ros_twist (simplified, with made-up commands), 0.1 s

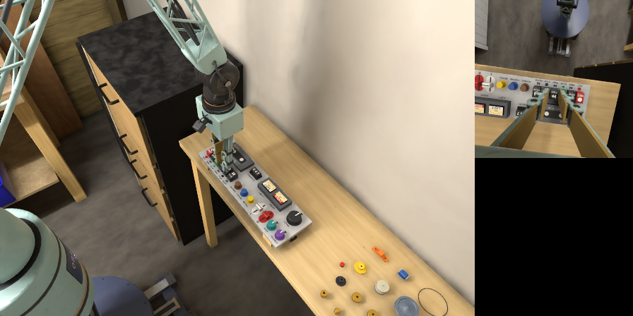R 663 -6 78, 0 0 -100, -3 100 0, 28. Base. Camera 331 -625 947, 33 54 -78, 84 -55 -2

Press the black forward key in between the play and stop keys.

twist: {linear: {x: 0.000, y: 0.000, z: 0.030}, angular: {x: 0.00, y: 0.00, z: 0.00}}
gripper: {position: 0.034}
cmd_vel: {linear: {x: 0.000, y: 0.000}, angular: {z: 0.00}}
